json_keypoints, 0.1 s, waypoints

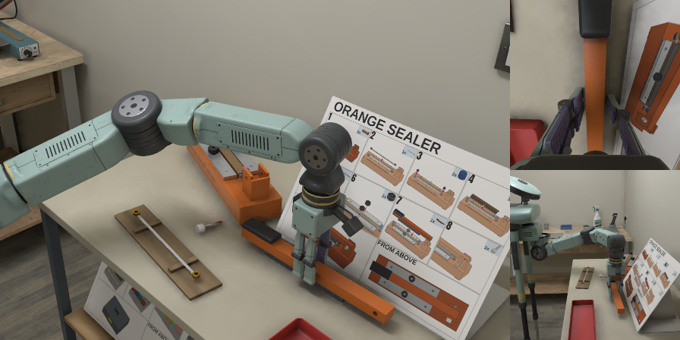R 642 -475 880, 0 0 -100, 100 0 0, 38. Base. Camera -86 -970 1630, 63 56 -53, 68 -73 3
{"arm": {"points": [642.2, -474.1, 999.5, 613.3, -474.5, 879.5, 671.3, -474.7, 879.5]}, "base": [0.0, 0.0, 0.000]}

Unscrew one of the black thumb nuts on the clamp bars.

{"arm": {"points": [642.2, -474.3, 1000.3, 611.3, -474.0, 880.3, 672.9, -474.8, 880.3]}, "base": [-0.6, 0.0, 0.000]}
